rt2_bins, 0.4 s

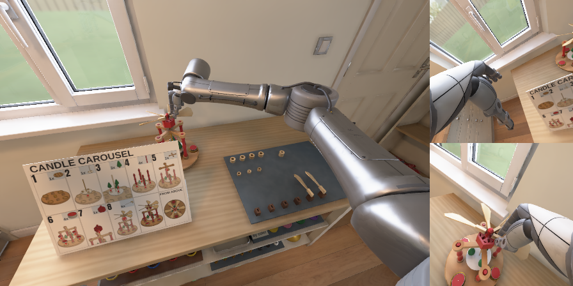R 772 61 1015, -5 25 -97, 92 38 5, 0, tips 17 40 134, 17 59 136, 7 49 68, -11 47 60. L 455 481 1227, 0 -1 -100, -97 -26 0, 104, tips 9 10 133, 25 -112 135, 6 -113 135, -11 -113 131. Base. Camera 138 -12 1389, 74 -12 -66, -16 -99 0

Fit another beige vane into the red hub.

0 136 133 128 127 127 206 255 128 128 128 128 128 128 128 128 128 128 128 128 128 128 128 128 128 128 0 128 128 128 128 128 128 128 128 128 128 128 128 128 128 128
